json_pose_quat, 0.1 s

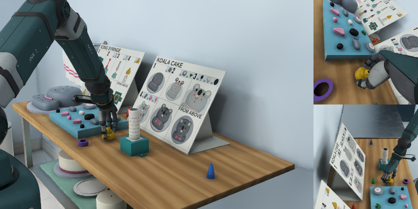R 606 382 826, 0 0 -100, 83 55 0, 38, tips 15 18 124, 21 71 125, 4 72 125. Base. Camera -116 -687 1285, 64 72 -27, 75 -66 1
{"arm": {"position": [0.606, 0.382, 0.826], "rotation": [0.001, 0.472, 0.881, 0.002], "gripper": 0.038, "thumb": [0.015, 0.018, 0.124], "index": [0.021, 0.071, 0.125], "middle": [0.004, 0.072, 0.125]}, "base": [0.000, 0.000, 0.000]}

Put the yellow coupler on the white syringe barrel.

{"arm": {"position": [0.605, 0.382, 0.840], "rotation": [0.000, 0.472, 0.882, 0.002], "gripper": 0.023, "thumb": [0.016, 0.031, 0.122], "index": [0.021, 0.063, 0.124], "middle": [0.004, 0.068, 0.124]}}
